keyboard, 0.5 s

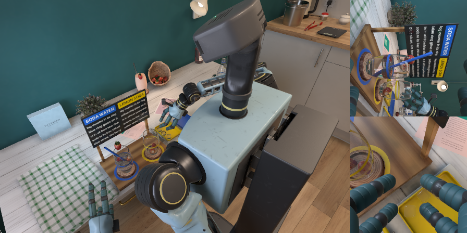R -79 707 765, -60 80 -4, -7 0 100, 25, tips 18 -21 131, 19 20 131, -19 20 131, -19 -20 131. L -270 657 353, -29 7 96, 3 -100 8, 112, tips 19 66 131, 19 -66 131, -19 -66 131, -19 66 131. Base. Camera 823, -3 65 76, 100 4 0

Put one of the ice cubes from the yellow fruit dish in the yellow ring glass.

R> d1 f19 w2 e1
